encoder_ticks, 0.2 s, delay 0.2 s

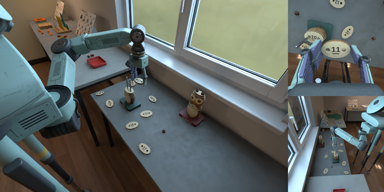R joints -63 105 72 110 69 101 126, 658 32 237, 0 -1 -100, 4 -100 1, 65. Torso joints 607. Base. Camera 186 -438 697, 55 51 -66, 68 -73 1
1337,3245,2866,3297,2832,3193,3478,65,607,0,0,2048

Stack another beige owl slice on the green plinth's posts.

1227,3245,2866,3283,2840,3203,3737,58,608,0,0,2048
